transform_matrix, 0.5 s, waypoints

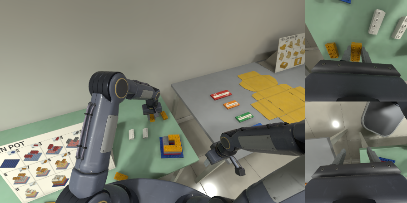R 291 -260 95, -1 0 -100, -45 89 1, 66. L 540 63 57, 0 0 -100, -29 96 0, 30. Base. Camera 52 8 758, 67 7 -74, 10 -99 0
right matrix: -0.891 -0.454 -0.006 0.291 -0.454 0.891 0.003 -0.260 0.003 0.006 -1.000 0.095; gripper: 0.066
left matrix: -0.957 -0.290 0.000 0.540 -0.290 0.957 0.000 0.063 0.000 0.000 -1.000 0.057; gripper: 0.030
base: 0.000 0.000 0.000

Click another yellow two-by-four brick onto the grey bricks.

right matrix: -0.891 -0.454 -0.005 0.291 -0.454 0.891 0.004 -0.261 0.003 0.006 -1.000 0.095
left matrix: -0.984 -0.176 -0.003 0.428 -0.176 0.984 0.000 -0.005 0.003 0.000 -1.000 0.110; gripper: 0.000
